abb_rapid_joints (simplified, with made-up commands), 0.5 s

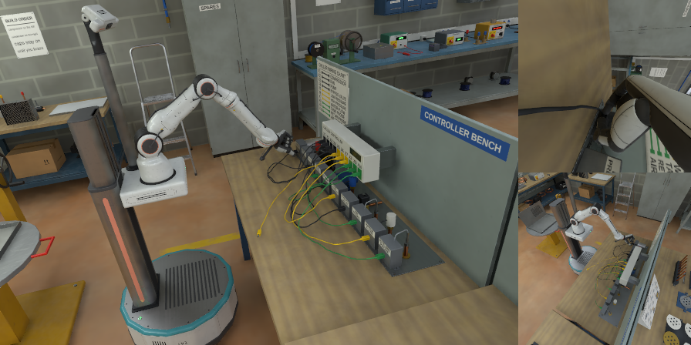R joints -9 51 95 -50 -41 -18, 801 221 28, 77 0 -64, -1 100 -1, 3, tips 28 47 155, 26 79 156, 9 64 89, -14 60 79, -31 60 72. Torso joints 547. Base. Camera 285 -1568 912, 14 87 -47, 97 -22 -11
MoveAbsJ [-8.9,51.0,94.6,-49.7,-40.8,-18.5], v10, fine, tool0;
g_MoveTo 3.3;
Set_thumb [27.6,47.0,154.8];
Set_index [26.0,78.8,156.1];
Set_middle [9.1,64.3,89.1];
Set_ring [-14.0,60.1,79.4];
Set_little [-31.2,59.6,72.1];
Set_torso [546.5];
Set_base [0.0,0.0,0.0];

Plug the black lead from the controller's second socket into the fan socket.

MoveAbsJ [-8.6,51.2,93.1,-51.4,-40.5,-16.8], v20, fine, tool0;
g_MoveTo 0.0;
Set_thumb [27.0,69.8,143.8];
Set_index [30.0,59.7,144.2];
Set_middle [9.1,64.5,89.2];
Set_ring [-14.4,59.6,79.9];
Set_little [-30.7,59.6,72.1];
Set_base [0.2,0.0,0.0];
